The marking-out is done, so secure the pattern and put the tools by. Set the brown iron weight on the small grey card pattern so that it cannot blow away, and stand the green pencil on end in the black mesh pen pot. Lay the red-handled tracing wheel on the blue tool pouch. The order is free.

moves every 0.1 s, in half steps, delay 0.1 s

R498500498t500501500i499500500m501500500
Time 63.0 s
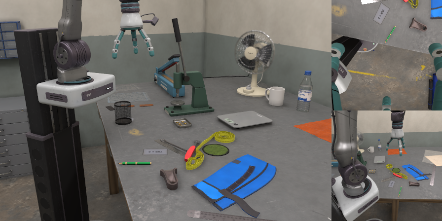C518 R473530500503600498502498400119t500431623i559534623m441534623e422463529

R502504498497500495500t500512500i490494500m510494500
R506512499494498487500
R514522502487496478500t500511500i491495500m509495500
R522534504483496469500t500507499i491495499m509495499
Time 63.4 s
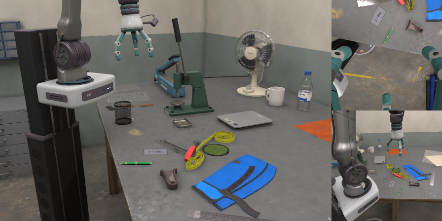C518 R474532500510599494502494400103t500442624i550529624m450529624e420462530

R534546503478494460500t500506500i491495500m509495500
R544558503475492453500t500505500i491495500m509495500
R552568504477492452500t500505500i490494500m510494500
R558576503479492452500t500506500i490494500m510494500
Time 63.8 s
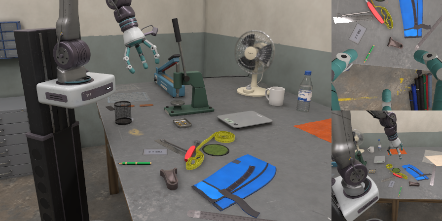C518 R483543500539590481503478402084t500449623i541524623m459524623e416462533

R562580506484492463500t500507500i490494500m510494500
R562582506492492476500t500508500i496498500m504498500
R562586508497492483500t500508500i495497500m505497500
R557590509496492485500t500508500
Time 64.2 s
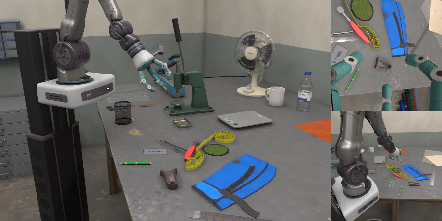C518 R494557501558578476502469405065t500456623i532518623m468518623e431465527

R553592513501492494500t500501499i497498499m503498499
R548594514505492507500t500506499i490494498m510494498
R547594512509494520500t500502500i498499500m502499500
R543594511512494528500t500508499i492496498m508496498
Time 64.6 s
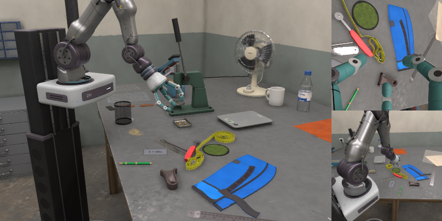C518 R507579504561577480507470405051t500463623i526515622m474515622e454478521

R541592511513496534500t500503501i504502501m496502501
R537590510514496539500
R531582509514496541500
R525572506512498538500
